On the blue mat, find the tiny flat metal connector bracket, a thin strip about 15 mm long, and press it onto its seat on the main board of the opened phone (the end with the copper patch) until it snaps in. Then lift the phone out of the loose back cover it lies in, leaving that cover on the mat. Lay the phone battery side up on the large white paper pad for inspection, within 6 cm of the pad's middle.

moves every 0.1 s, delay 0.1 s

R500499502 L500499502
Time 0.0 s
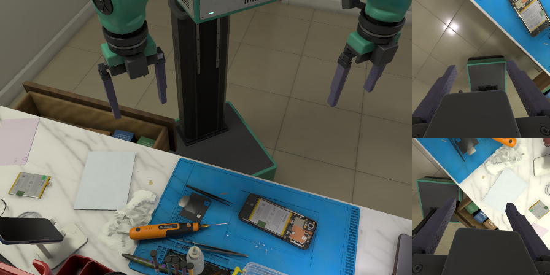C550 R470624375500600500410500456080e426575435 L573626385500600500410500456080e586578458

hold
R498501500499500500500
R495505498498500499500e498502502
R493508497498499498500e496503504
R491511496498499498500e494506504
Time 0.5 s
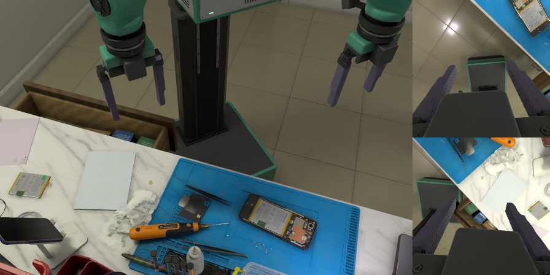C550 R469626374501600499410500456080e424576436 L573626385500600500410501456080e586578458

R490516495497498498500e492510505
R490520494496497497500e491512506
R493523494496496496500e491514506
R496526495495494496500e491517505
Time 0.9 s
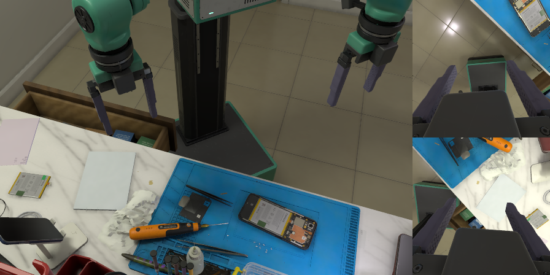C550 R465633372505600495412502453080e422580437 L573626385500600500410501456080e586578458

R502528496495492496500e492520503
R509529497495490495500e494521500
R515530498495488495500e496522498
R521529499495487495500e498522496
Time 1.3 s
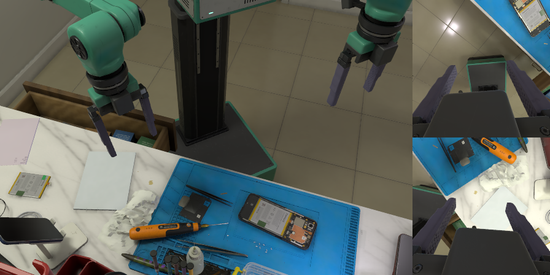C550 R467647369515598489420505440080e418590439 L573626385500600500410501456080e586578458

R525527500494486495500e499521495
R529523501494485496500e501518493
R531519503494485496500e503514491
R530516504494486496500e504512491
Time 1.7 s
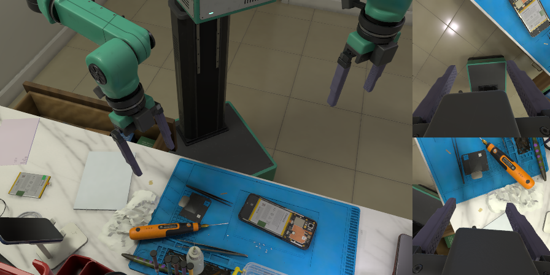C550 R478659368525596485436505424080e418598436 L573626385500600500410501456080e586578458

R528512505495487497500
R524509505496489498500
R519506505496491498500
R514504504497494498500
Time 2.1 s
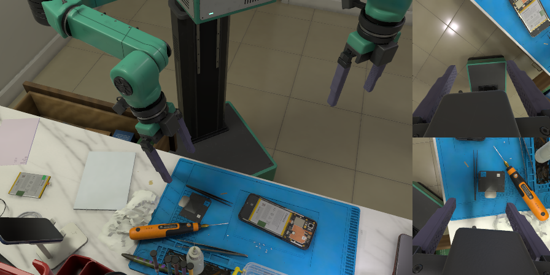C550 R490664370532594484451501413080e420602434 L573626385500600500410501456080e586578458

R508502503498497499500
hold
hold
hold
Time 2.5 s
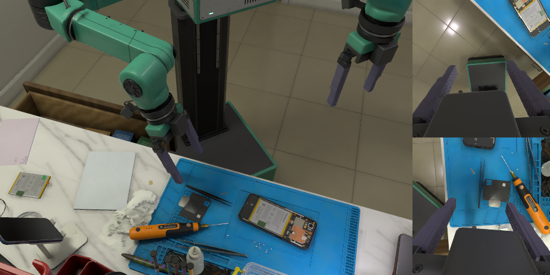C550 R493666370534593483455500411080e420603433 L573626385500600500410501456080e586578458

hold
hold
R500498502
hold
R501498502
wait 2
R500509501500500500460
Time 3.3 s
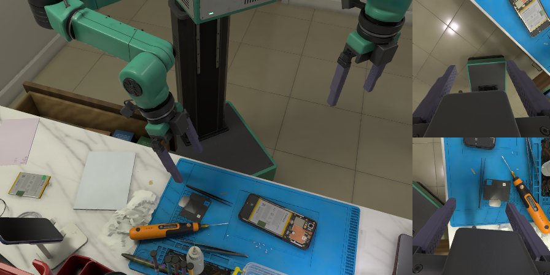C550 R493665371534593483455500411080e420602433 L573626385500600500410501456080e586578458

R500521501500500500460
R500531501500500500460
R500535501500500500460
R500532502500500500482
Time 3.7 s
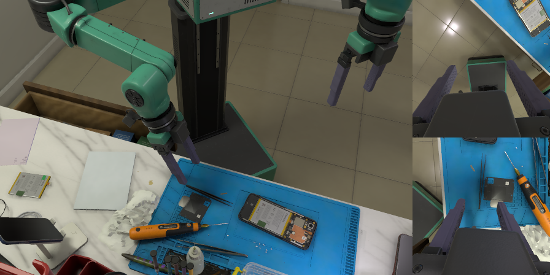C550 R493674371534593484455500411040e420605433 L573626385500600500410501456080e586578458

R500524502
R500513502
hold
hold
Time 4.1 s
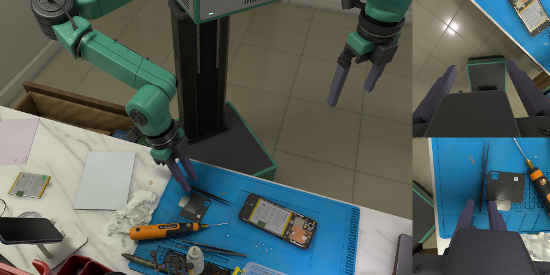C550 R493685371534593484455501411022e422608431 L573626385500600500410501456080e586578458

hold
hold
R501502501499500500490
R502505501
R502506501
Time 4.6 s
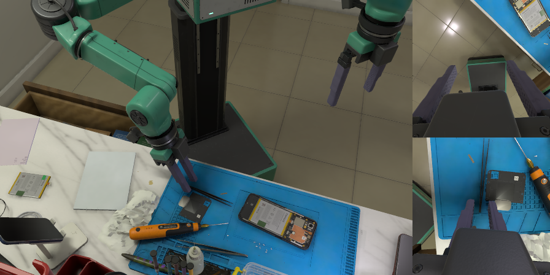C550 R493686371534593483455500411012e422609431 L573626385500600500410501456080e586578458

R501506501
R501504501
R500502501
R500501501
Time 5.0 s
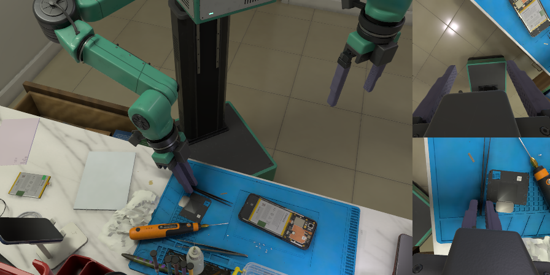C550 R493688371534593483455500411012e422610431 L573626385500600500410501456080e586578458

hold
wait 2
R499500502
R499500502500500501488
hold
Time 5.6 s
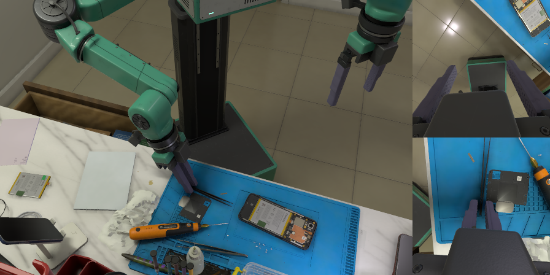C550 R493688371534592483455500411012e422610431 L573626385500600500410501456080e586578458

R499499502
hold
hold
hold
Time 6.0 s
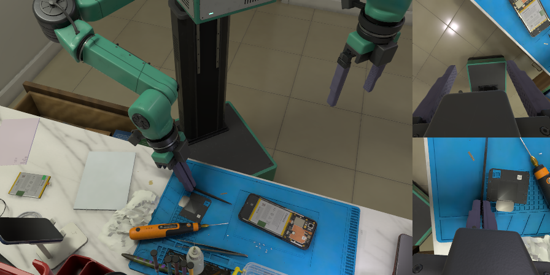C550 R493688371533593483455500411003e422610431 L573626385501600500410501456080e586578458

hold
R500499501500500500509
hold
hold
R500499501500500500509
